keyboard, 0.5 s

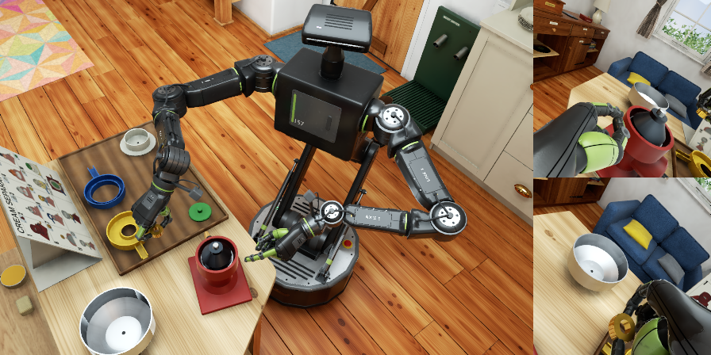R -262 1012 657, 0 100 1, -68 0 -73, 17, tips 17 24 107, 17 68 108, 7 45 63, -10 43 56, -22 41 51. L 9 1049 654, -87 43 25, 27 -1 96, 0, tips 32 -78 95, 28 -110 122, 6 -40 64, -10 -37 59, -22 -38 54. Base. Camera 1965, 3 76 65, 100 -3 0

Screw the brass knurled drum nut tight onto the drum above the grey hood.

R> d84 r9 s25 q20 x15
